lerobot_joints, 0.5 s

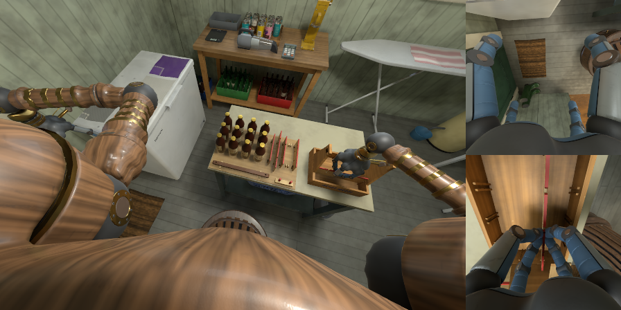R joints 85 73 -112 112 64 -79 -100, 507 -490 92, -2 -4 -100, -68 73 -2, 3, tips 0 -10 177, 12 2 178, 1 12 178, -11 -1 177. L joints 19 69 84 97 -70 -98 13, 334 810 238, -1 0 -100, 61 -80 0, 195, tips 0 110 179, 110 0 179, 0 -110 179, -110 0 179. Torso joints 454. Base. Camera 99 12 879, 45 9 -89, 19 -98 0
{"right_j1.pos": 85.4, "right_j2.pos": 73.1, "right_j3.pos": -112.1, "right_j4.pos": 111.6, "right_j5.pos": 64.0, "right_j6.pos": -78.9, "right_j7.pos": -100.0, "right_grip.pos": 2, "right_thumb_x.pos": 0.0, "right_thumb_y.pos": -10.5, "right_thumb_z.pos": 177.0, "right_index_x.pos": 12.3, "right_index_y.pos": 2.0, "right_index_z.pos": 177.6, "right_middle_x.pos": 1.3, "right_middle_y.pos": 12.1, "right_middle_z.pos": 177.7, "right_ring_x.pos": -10.9, "right_ring_y.pos": -0.6, "right_ring_z.pos": 177.0, "left_j1.pos": 19.4, "left_j2.pos": 69.4, "left_j3.pos": 84.1, "left_j4.pos": 97.0, "left_j5.pos": -70.3, "left_j6.pos": -98.0, "left_j7.pos": 13.3, "left_grip.pos": 100, "left_thumb_x.pos": 0.0, "left_thumb_y.pos": 109.8, "left_thumb_z.pos": 178.8, "left_index_x.pos": 109.8, "left_index_y.pos": 0.0, "left_index_z.pos": 178.8, "left_middle_x.pos": 0.0, "left_middle_y.pos": -109.7, "left_middle_z.pos": 178.8, "left_ring_x.pos": -109.8, "left_ring_y.pos": 0.0, "left_ring_z.pos": 178.8, "t1.pos": 453.9, "forward.pos": 0.0, "left.pos": 0.0, "turn_left.pos": 0.0}

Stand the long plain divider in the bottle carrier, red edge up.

{"right_j1.pos": 85.0, "right_j2.pos": 72.8, "right_j3.pos": -113.5, "right_j4.pos": 110.6, "right_j5.pos": 63.1, "right_j6.pos": -77.3, "right_j7.pos": -99.9, "right_grip.pos": 0, "right_thumb_x.pos": 0.0, "right_thumb_y.pos": -11.4, "right_thumb_z.pos": 176.9, "right_index_x.pos": 12.3, "right_index_y.pos": 2.0, "right_index_z.pos": 177.6, "right_middle_x.pos": 1.4, "right_middle_y.pos": 12.2, "right_middle_z.pos": 177.8, "right_ring_x.pos": -11.0, "right_ring_y.pos": -0.7, "right_ring_z.pos": 177.1, "left_j1.pos": 19.4, "left_j2.pos": 69.5, "left_j3.pos": 84.1, "left_j4.pos": 97.1, "left_j5.pos": -70.3, "left_j6.pos": -98.0, "left_j7.pos": 13.2, "left_grip.pos": 100, "left_thumb_x.pos": 0.0, "left_thumb_y.pos": 109.8, "left_thumb_z.pos": 178.8, "left_index_x.pos": 109.8, "left_index_y.pos": 0.0, "left_index_z.pos": 178.8, "left_middle_x.pos": 0.0, "left_middle_y.pos": -109.8, "left_middle_z.pos": 178.8, "left_ring_x.pos": -109.8, "left_ring_y.pos": 0.0, "left_ring_z.pos": 178.8, "t1.pos": 453.1, "forward.pos": 0.0, "left.pos": 0.0, "turn_left.pos": 0.0}
